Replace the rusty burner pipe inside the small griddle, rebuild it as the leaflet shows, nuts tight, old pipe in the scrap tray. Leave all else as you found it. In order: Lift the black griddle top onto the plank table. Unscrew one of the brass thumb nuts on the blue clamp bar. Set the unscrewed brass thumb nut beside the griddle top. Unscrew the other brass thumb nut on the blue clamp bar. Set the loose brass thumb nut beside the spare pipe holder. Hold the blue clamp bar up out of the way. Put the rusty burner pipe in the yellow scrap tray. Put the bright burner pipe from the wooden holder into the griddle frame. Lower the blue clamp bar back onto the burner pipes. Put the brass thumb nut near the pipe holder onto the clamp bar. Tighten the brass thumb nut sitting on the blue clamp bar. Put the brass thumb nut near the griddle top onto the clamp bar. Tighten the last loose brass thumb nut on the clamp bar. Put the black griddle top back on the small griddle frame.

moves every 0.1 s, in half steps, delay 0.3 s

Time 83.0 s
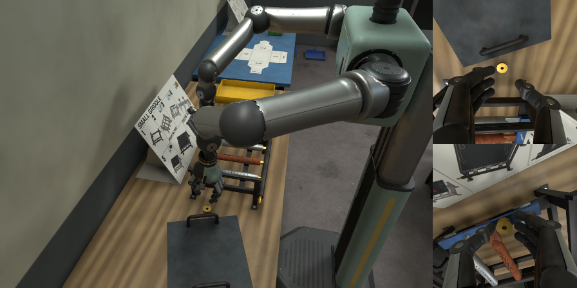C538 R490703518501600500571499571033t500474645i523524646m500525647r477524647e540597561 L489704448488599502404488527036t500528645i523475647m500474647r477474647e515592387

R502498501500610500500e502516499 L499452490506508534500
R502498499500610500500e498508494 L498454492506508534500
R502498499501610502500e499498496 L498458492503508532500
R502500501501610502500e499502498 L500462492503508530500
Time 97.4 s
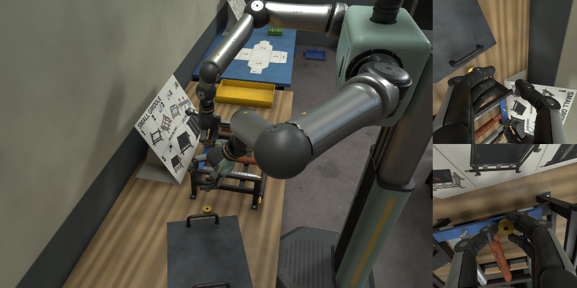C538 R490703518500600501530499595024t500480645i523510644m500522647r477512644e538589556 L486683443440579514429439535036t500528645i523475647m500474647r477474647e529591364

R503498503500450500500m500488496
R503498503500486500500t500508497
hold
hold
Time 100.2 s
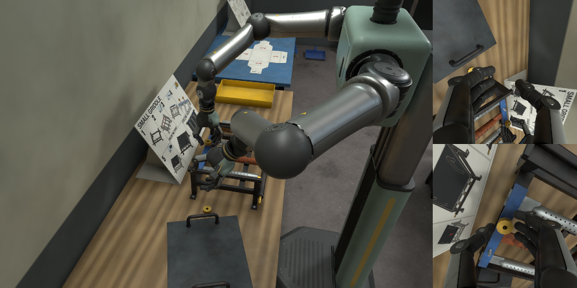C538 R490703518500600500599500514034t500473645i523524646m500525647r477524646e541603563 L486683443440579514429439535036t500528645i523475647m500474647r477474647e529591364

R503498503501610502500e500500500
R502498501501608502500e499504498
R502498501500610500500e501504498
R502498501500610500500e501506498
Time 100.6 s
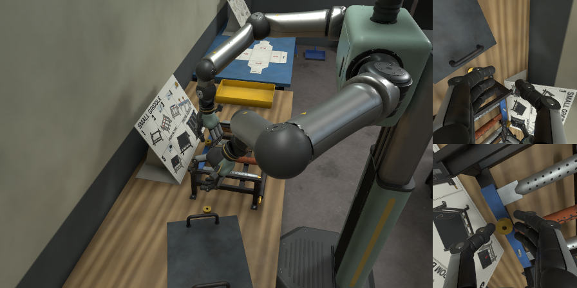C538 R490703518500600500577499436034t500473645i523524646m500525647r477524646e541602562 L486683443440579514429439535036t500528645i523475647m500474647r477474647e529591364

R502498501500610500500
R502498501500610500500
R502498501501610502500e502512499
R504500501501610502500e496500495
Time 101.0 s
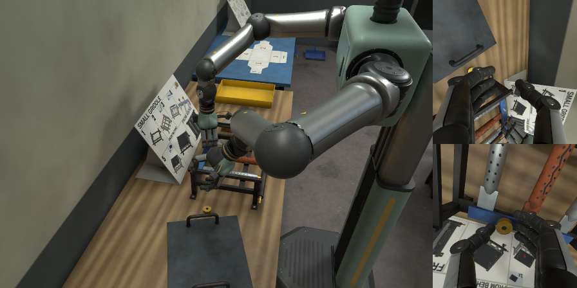C538 R490703518500600499505500400034t500473645i523524646m500525647r477524646e541603563 L486683443440579514429439535036t500528645i523475647m500474647r477474647e529591364

R502498501500608500500e496496493
R502498501500610500500e498498494
R502496499501610502500e498502494
R504498499501610502500e498504494
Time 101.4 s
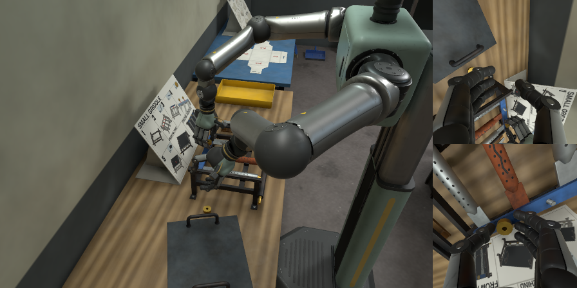C538 R490704518500600500429500429034t500473645i523524646m500525647r477524646e542606564 L486683443440579514429439535036t500528645i523475647m500474647r477474647e529591364

R502500501500592500500e498504492
R503498503500552500500
hold
hold
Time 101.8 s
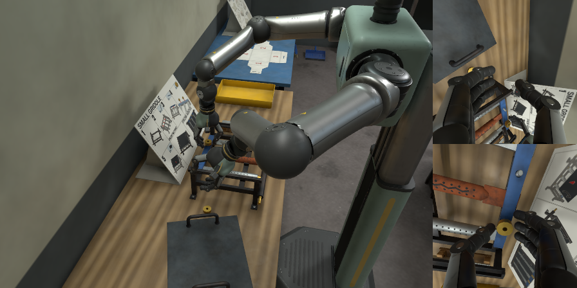C538 R490703518500600500400500509034t500473645i523524646m500525647r477524646e541606563 L486683443440579514429439535036t500528645i523475647m500474647r477474647e529591364

hold
Rt500504500i500498500m500497500r500498500
Rt500506500i500496500m500495500r500496500
Ri500496500m500495500r500496500
Rt500505500i500496500m500495500r500496500
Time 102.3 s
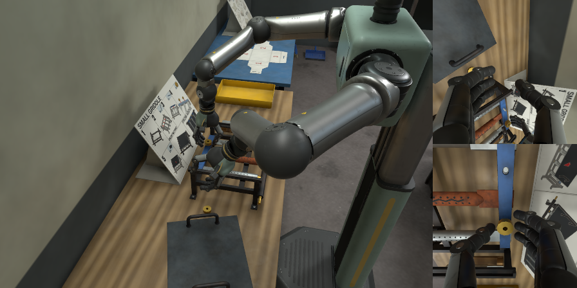C538 R490703518500600500401500516033t500473645i523524646m500525647r477524646e541606563 L486683443440579514429439535036t500528645i523475647m500474647r477474647e529591364

Rt500505498i500499500m500497499r500499500
Rt500521491i500491497m500489496r500491497
Rt500534482i500484494m500481493r500484494
Rt500533482i500485494m500480492r500485494
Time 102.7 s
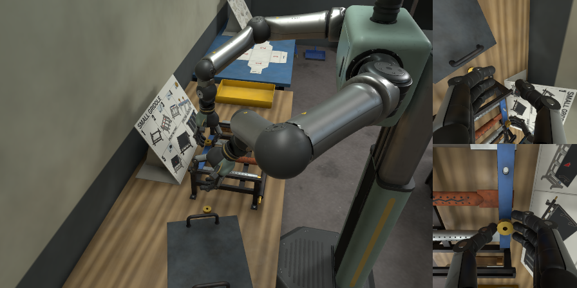C538 R490703518500600500401500516026t500478646i523519646m500522647r477520646e541606563 L486683443440579514429439535036t500528645i523475647m500474647r477474647e529591364

R499498502500484500500t500529485i500491497m500477492r500491497
R495498504498442501500t500523489i500499500m500479494r500498500
R494496502498406501500t500518492i500503502m500481495r500503502e491472490
R494496502498390501500t500514494i500506503m500484496r500506503
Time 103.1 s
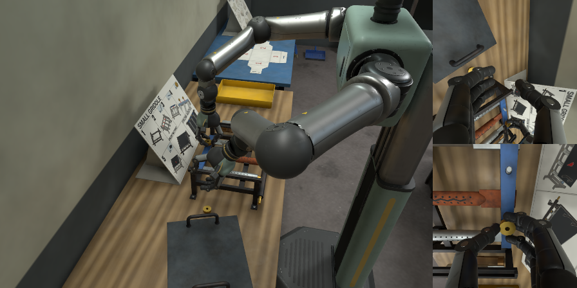C538 R491704518500600500401500514022t500484643i523505641m500524647r477506641e542606563 L486683443440579514429439535036t500528645i523475647m500474647r477474647e529591364

R494496500500388500500t500511496i500507503m500486497r500507503
R496496499500388500500t500507497i500507502m500488497r500507502e494472485
R497498497498388501500t500506498i500505502m500490498r500505502
R499498498498388499500m500488497r500504501e490466480
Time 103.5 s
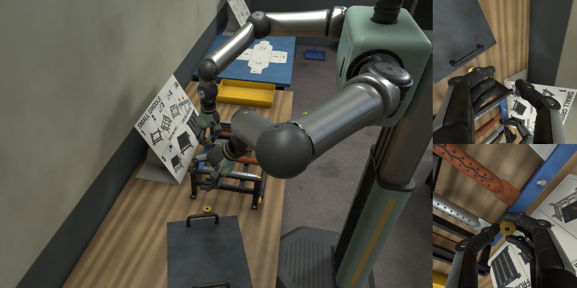C538 R491703519500600500420500440023t500482644i523509643m500524647r477509643e541600563 L486683444440579514429439535036t500528645i523475647m500474647r477474647e529591364

R499498498499386498500t500511496m500488497r500501500
R499498498500388500500t500513495i500499499m500488496r500499499
R501498498498390501500t500514495i500498499m500487496r500498499
R501498498498390499500e495486489
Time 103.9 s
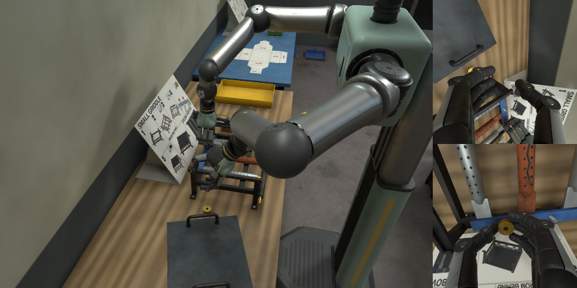C538 R490703519500600500491500400024t500480645i523514645m500522647r477514645e539593559 L485683443440579514429439535036t500528645i523475647m500474647r477474647e529590364

R503498497499388498500t500515495i500498500m500486496r500498500e495496491
R503498497500388500500e498502492
R505498496500386500500t500513495m500486496e497502497
R505498496498388499500t500511496i500501500m500489497r500501500e498502494
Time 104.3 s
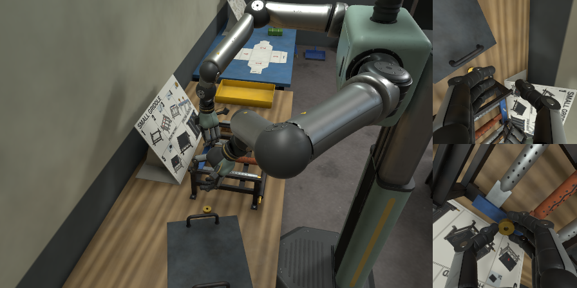C538 R490703519500600500567500426023t500481645i523512644m500522647r477512644e539589557 L486683443440579514429439535036t500528645i523475647m500474647r477474647e529591364

R508498498499390498500t500508497i500503501m500490497r500503501e498504494
R508498498500388500500t500507498i500504501m500491498e498502494
R508500500499388498500t500507498m500490497r500503501e498502492
R508500500499388498500i500501500m500489497r500501500e498504494
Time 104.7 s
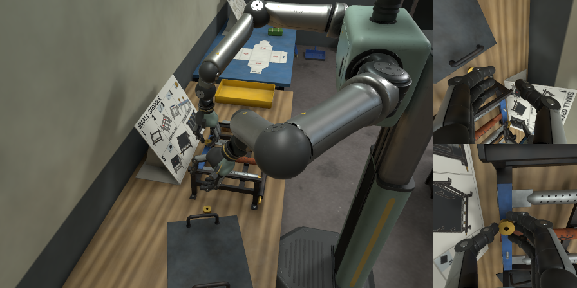C538 R489703518500600500599500489024t500481645i523511645m500523647r477512644e539589557 L486683443440579514429439535036t500528645i523475647m500474647r477474647e529591364

R508498500499388498500t500509497m500490497e498504499
R506498500499388498500e498504499
R507500502499388498500t500510497e498502494
R507500502499388498500e498502494
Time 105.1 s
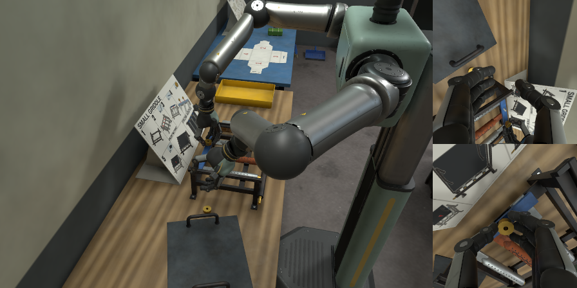C538 R490703518500600500574500567024t500480645i523514645m500522647r477515645e539589557 L486683443440579514429439535036t500528645i523475647m500474647r477474647e529591364

R507500502500388500500m500489497e499504498
R507500502500390500500
R505500503499406498500
R505498503499450498500
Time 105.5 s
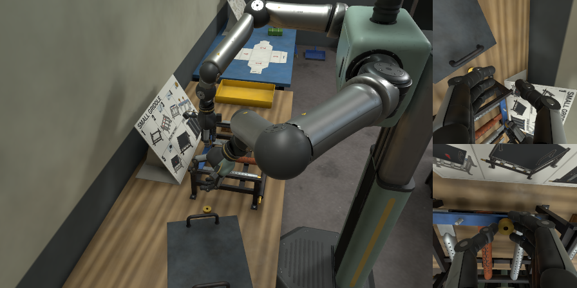C538 R490703518500600501501499600024t500480645i523514645m500522647r477514645e538589556 L486683443440579514429439535036t500528645i523475647m500474647r477474647e529591364

R505498503500484500500
R503500503t500508497m500490497
Rt500507497m500491497
Rt500504498m500494498
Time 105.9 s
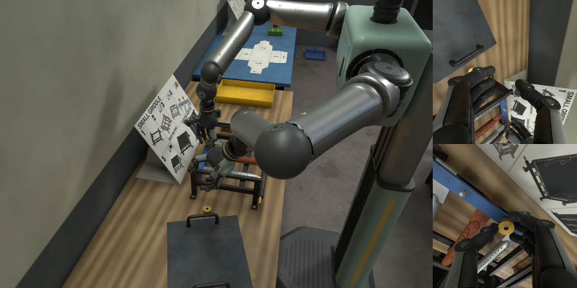C538 R490703517500600501450499586024t500481645i523514645m500522647r477514645e538586555 L486683443440579514429439535036t500528645i523475647m500474647r477474647e529591364

Rt500501500m500499500
Rt500500501m500501500
Rt500499500i500501500r500501500
Ri500502500m500501500r500502500
Rt500499499m500501500r500502500
Rt500497499i500505500m500504500r500505500
Rt500494500i500507501r500506501
Rt500495500i500507501m500501499r500506501
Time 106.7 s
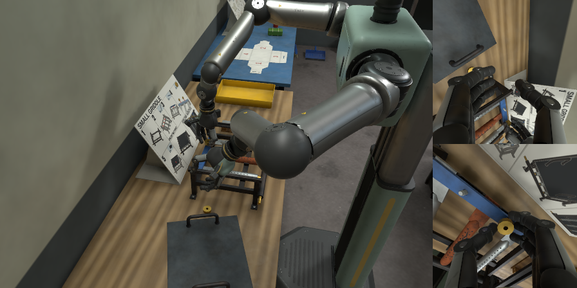C538 R490703518500600501449499586028t500478646i523515645m500524647r477516645e538586555 L486683443440579514429439535036t500528645i523475647m500474647r477474647e529591364

Rt500498500m500498499r500505501
R502498501500518500500
R502498501500560500500
R502498501501594502500i500501501
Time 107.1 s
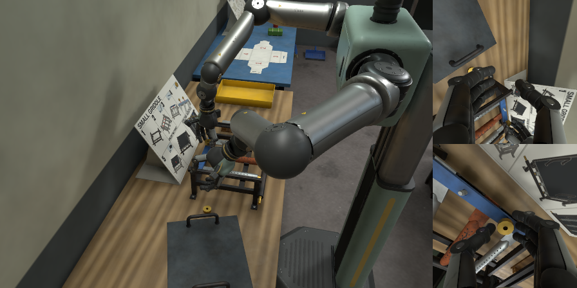C538 R490703518500600501449499586035t500474645i523522646m500526647r477522646e538586555 L486683443440579514429439535036t500528645i523475647m500474647r477474647e529591364

R502498501501608502500
R503498503501610502500i500501500
R502498501500610500500
R502498501500610500500
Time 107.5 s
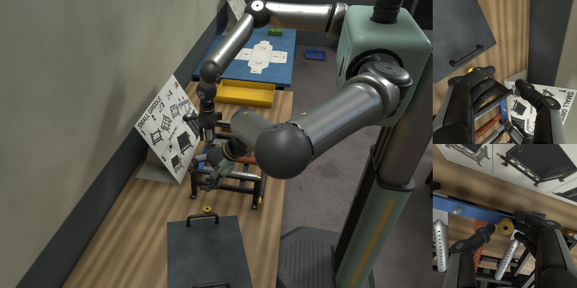C538 R490703518500600501508499600034t500473645i523524647m500525647r477524646e539591558 L486683443440579514429439535036t500528645i523475647m500474647r477474647e529591364

R502500501501610502500
R502500501501610502500
R502498501501608502500
R502498501500610500500e502514499
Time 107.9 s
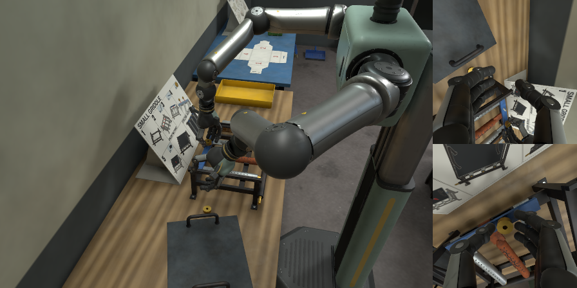C538 R490703518501600500579499561034t500473645i523525646m500525647r477524646e540598561 L486683443440579514429439535036t500528645i523475647m500474647r477474647e529591364

R502498501500610500500
R502498501501610502500e499504498
R504500501501610502500e499496498
R502498501500610500500e499500496
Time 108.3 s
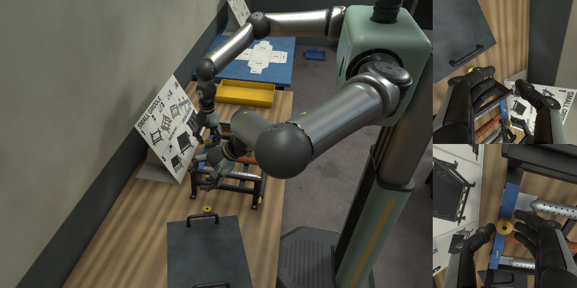C538 R490703518501600500599499483034t500473645i523525646m500525647r477524646e541602562 L486683443440579514429439535036t500528645i523475647m500474647r477474647e529591364

R502498501500610500500e496502493
R502498501500610500500e499504496
R502498501500610500500e499502496
R503498503500612500500e499502496
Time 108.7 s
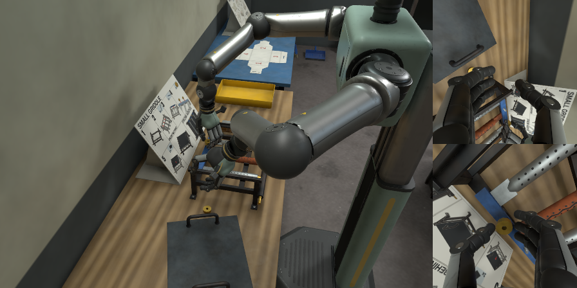C538 R490703518500600500562499422034t500473645i523525646m500525647r477524646e541602563 L486683443440579514429439535036t500528645i523475647m500474647r477474647e529591364

R502498501501610502500e499502498
R504498501501610502500
R504498501500608500500
R502498501500610500500e501512496
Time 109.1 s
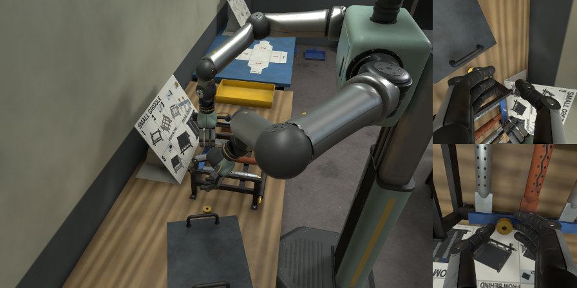C538 R490703518500600500473500404034t500473645i523525646m500525647r477524646e541602563 L486683443440579514429439535036t500528645i523475647m500474647r477474647e529591364

R502500501501610502500e498504494
R502498499501610502500e498502494
R502498501500610500500
R502498501500592500500
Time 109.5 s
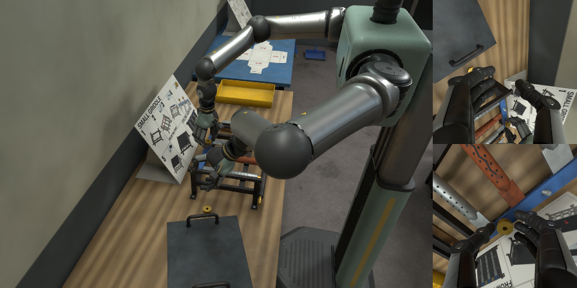C538 R490703518500600500416500445034t500473645i523525646m500525647r477524646e541605564 L486683443440579514429439535036t500528645i523475647m500474647r477474647e529591364

R505500503500550500500
R502498501
hold
R502498499500500500500
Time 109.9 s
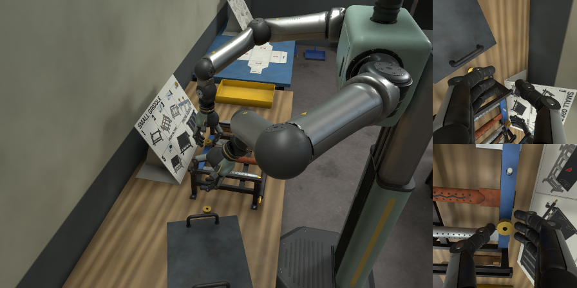C538 R490703518500600500401500514034t500473645i523525646m500525647r477524646e542608563 L486683443440579514429439535036t500528645i523475647m500474647r477474647e529591364

hold
hold
Rt500503500i500498500m500497500r500498501
Rt500505500i500495500m500495500r500496501
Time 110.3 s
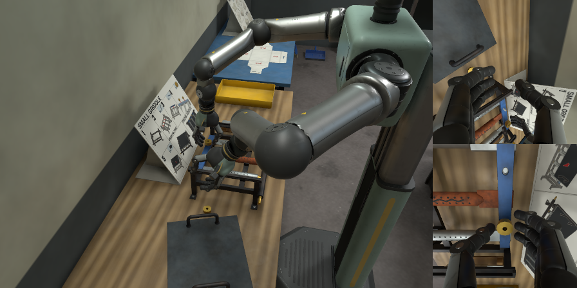C538 R490703518500600500401500517034t500473645i523525646m500525647r477524646e542608563 L486683443440579514429439535036t500528645i523475647m500474647r477474647e529591364

Rt500505500m500495500
Rt500505500i500495500m500495500r500495500
Rt500505498i500499499m500498499r500497499
Rt500521491i500491497m500489496r500489496
Rt500534482i500484494m500481493r500483493
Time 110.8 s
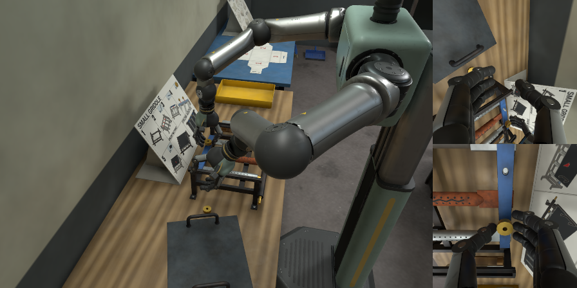C538 R490703518500600500401500517027t500477645i523520646m500521647r477520647e542608563 L486683443440579514429439535036t500528645i523475647m500474647r477474647e529591364

Rt500534480i500484494m500479492r500484493
R499496504501484502500t500532483m500476491r500490496e498486499
R497496505501440502500t500527486i500497499m500474491r500498500
R495496504500404500500t500523489i500502502m500479494r500503502
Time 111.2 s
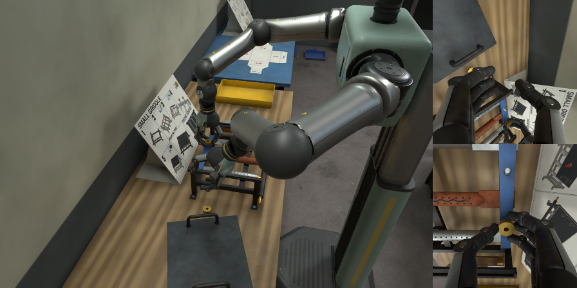C538 R491703518500600500401500516023t500483643i523506641m500523647r477506642e542608563 L486683443440579514429439535036t500528645i523475647m500474647r477474647e529591364

R494496502498392499500t500519492i500505503m500481495r500505503
R494496500498390499500t500516494i500506503m500483496r500506503e495468489
R494496500498388501500t500513495i500506502m500485496r500506502
R496496499500388500500t500511496i500505502m500487497
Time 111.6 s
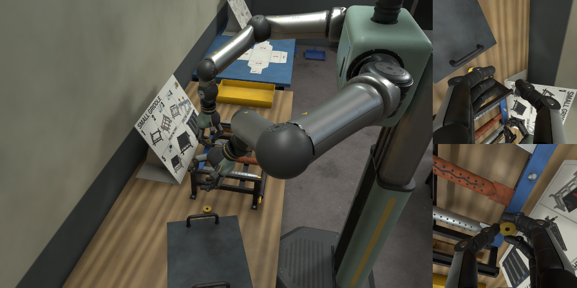C538 R491703518500600500409500458023t500483643i523505642m500524647r477506642e541604563 L486683443440579514429439535036t500528645i523475647m500474647r477474647e529591364

R497498497500388500500t500509497i500504502m500488497
R497498497500390500500t500509497i500503501m500486496e492470479
R499498496498388501500t500509497m500487496
R501498498498388499500
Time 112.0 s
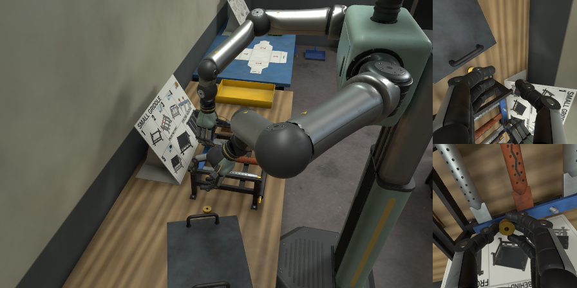C538 R490703519500600500470500404024t500481644i523511644m500523647r477511644e540597562 L486683443440579514429439535036t500528645i523475647m500474647r477474647e529591364

R501498498499388498500t500510496e492466473
R501498496500388500500e493474477
R503498495498388501500t500512496m500487496r500499500e497490490
R503498497498388499500t500513495i500499500e498498492
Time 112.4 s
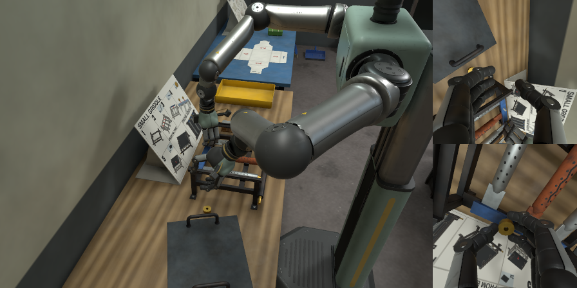C538 R490703519500600500550500413024t500480645i523513645m500522647r477512644e539590558 L486683443440579514429439535036t500528645i523475647m500474647r477474647e529591364

R505498496499388498500t500514495m500486496e496502495
R505498496500388500500t500513495r500499500e498504494
R507498496499386498500e497504497
R508498498499388498500t500512496m500487496e498502492
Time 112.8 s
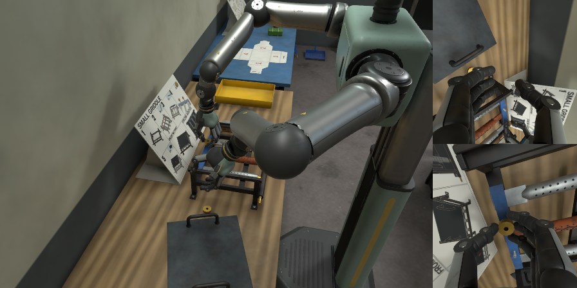C538 R490703519500600500598500479024t500480645i523512645m500522647r477511644e539588557 L485683443440579514429439535036t500528645i523475647m500474647r477474647e529591364

R508498500499388498500t500511496r500501500e499506496
R508498500498388499500i500501500e499502498
R508500500498388499500t500510497m500488496e499500496
R509500502500388500500e499504498
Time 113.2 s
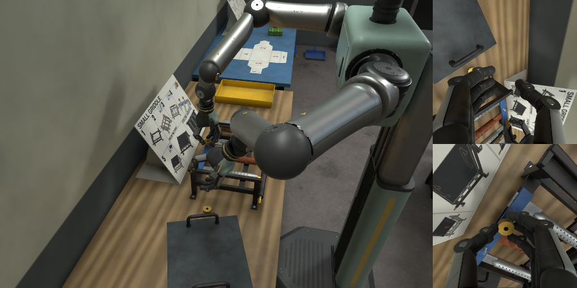C538 R489703518500600501581499559024t500480645i523512645m500522647r477510644e538588556 L485683443440579514429439535036t500528645i523475647m500474647r477474647e529591364

R507500502500388500500m500487496e499506498
R507500502499390498500e499506496
R507500502499388498500e498500494
R505498503500406500500
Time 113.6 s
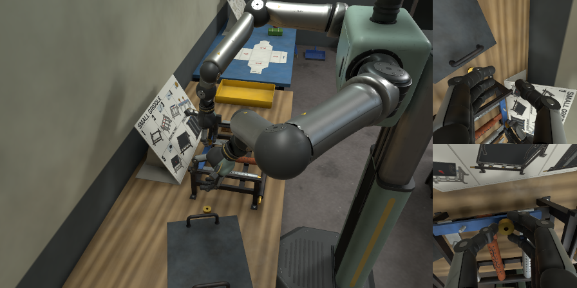C538 R490703518500600500511500599024t500480645i523513645m500522647r477511644e539588557 L486683443440579514429439535036t500528645i523475647m500474647r477474647e529591364

R505496503500448500500
R505494503
R503492503
R503488503
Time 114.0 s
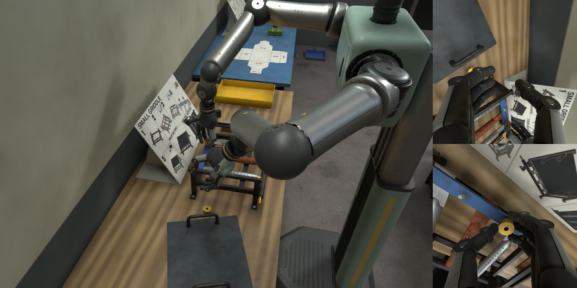C538 R490702517500600500451500587024t500480645i523513645m500522647r477511644e539587556 L486683443440579514429439535036t500528645i523475647m500474647r477474647e529591364

R503486503
R503484503
R502480501t500508497i500501500m500487496r500501500
R502480499
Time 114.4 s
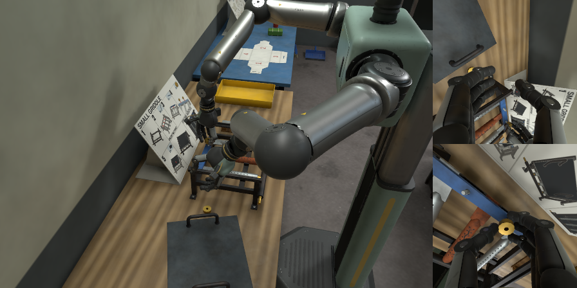C538 R490701518500600500449500586024t500481645i523513645m500523647r477511644e539585556 L486683443440579514429439535036t500528645i523475647m500474647r477474647e529591364

hold
R502496501t500510497
Rt500511496i500499500m500486495r500499500
Ri500498500r500498500
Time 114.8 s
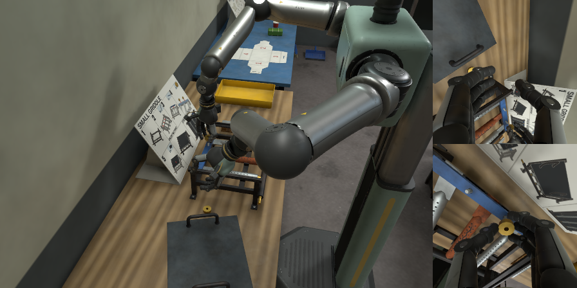C538 R490698518500600500449500586024t500481645i523514645m500523647r477512644e539583557 L486683443440579514429439535036t500528645i523475647m500474647r477474647e529591364

R503492503500502500500t500511496m500485495 L503498512499498496500t500499500i500501500m500501500r500501500
R505480509500508500500 L503500532499496490500
R507470517500516500500t500510497m500487496 L501502560497496482500
R510464526500526500500t500509497i500501500 L501504583495494474500
R517464537500532500500t500507498m500488497r500501501 L502504599494492471500
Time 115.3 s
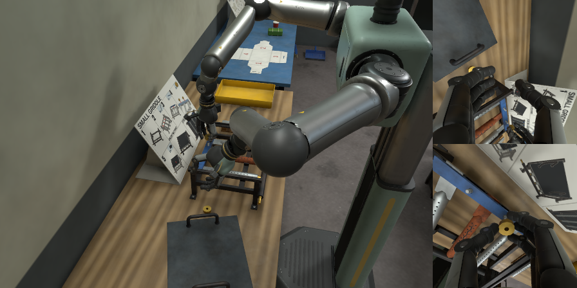C538 R490696518500600500452500588024t500481645i523512645m500523647r477511645e539582558 L486683446443581514426442534035t500527645i523475647m500474647r477475646e526590368

R529474550500534500500t500506498i500502501 L502504606493492469500
R538486558500534500500m500489497 L502504606495492468500
R542494559500534500500t500505499i500502501r500502500 L503504603495492468500e473502620
R544498558500534500500t500504499m500490497 L503508603495494468500e481506622
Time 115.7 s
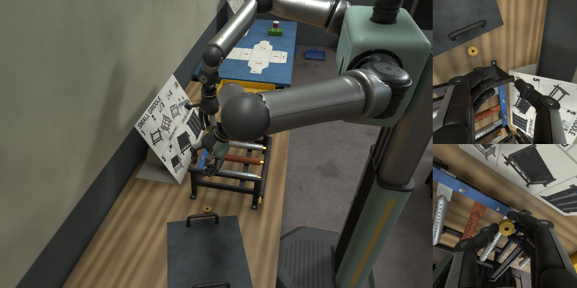C538 R494689526500600500472500596025t500481645i523513645m500523647r477512645e543577567 L486685466460591508414460532034t500527645i523475647m500475647r477475646e512588394

R542498559500534500500t500503499i500502500r500502500 L501514602495494468500e490516622
R541498561500534500500m500491498 L502522599495492468500e499514623
R545502560501534498500m500489497 L505532588495492470500e507516623
R544500558502534499500t500507498i500499500m500489497r500499500 L503530574497494474500e513524609
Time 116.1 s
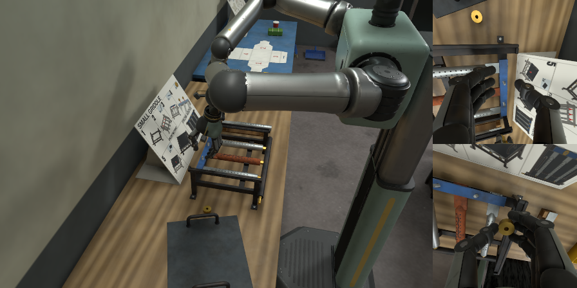C538 R501689537500600500494500600025t500480645i523514646m500523647r477513645e549578578 L486687486480598503406480529034t500527645i523475647m500475647r477475646e509588414

R541498555500534500500t500510496i500497499m500488496r500498499 L502526556498496480500e518530589
R539500549500530500500t500511496r500497499 L501522533499496488500e516526562
R528496538500524500500 L500506515
R519498524502518499500m500487496r500499500
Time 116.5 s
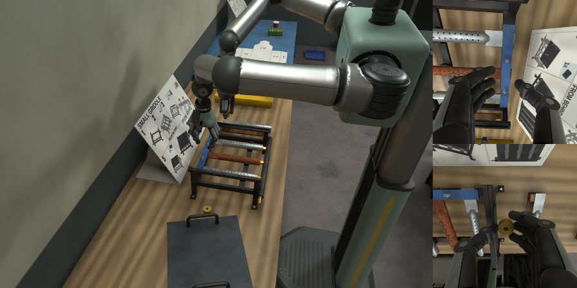C538 R512690552500600500524500597025t500480645i523515645m500522647r477513645e560579593 L488695506504600498403504524034t500527645i523475647m500475647r477475646e511594444

R511498509t500509497m500486496
hold
hold
hold
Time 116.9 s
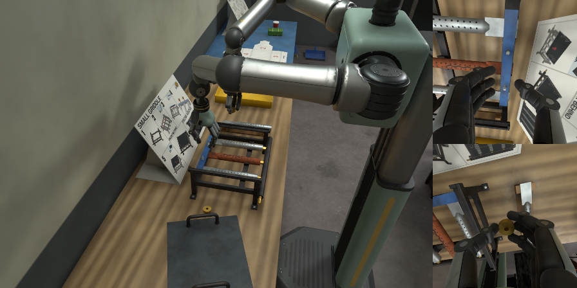C538 R516689558500600500537500593024t500481645i523513645m500523647r477511645e564579598 L488696508506600498403506523034t500527645i523475647m500475647r477475646e512595447

hold
Rt500508498
R501496496 L502498493
hold
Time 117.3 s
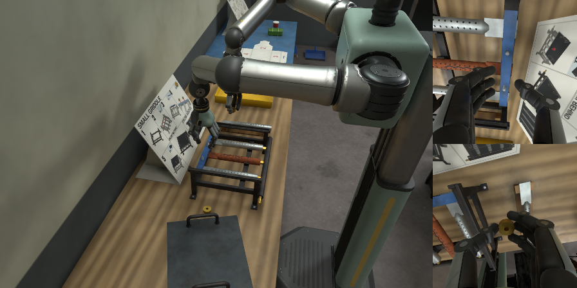C538 R516689559500600500537499593024t500481645i523513645m500523647r477512645e565579598 L488696508506600498403506523034t500527645i523475647m500475647r477475646e512595447

Rt500507498i500501501m500489497r500501501
Rt500506498
Rt500505498i500502500m500490497r500502500
R503498497500502500500t500503499i500502500m500492498r500502500 L503500497t500499500m500501500r500501500
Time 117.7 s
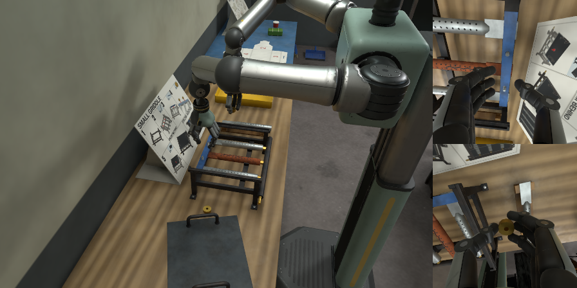C538 R516689558500600501536499593024t500480645i523513645m500522647r477512645e565579598 L488696507506600499403506523034t500527645i523475647m500475647r477475646e512594446

R503498497500532500500 L503512497
R501498498500570500500t500505498m500490497 L503528497
R499498498501590502500t500509497i500498500m500488497r500498500 L502538499
R501498498501594502500t500512496i500497499m500487496r500497499 L502542499500502500500
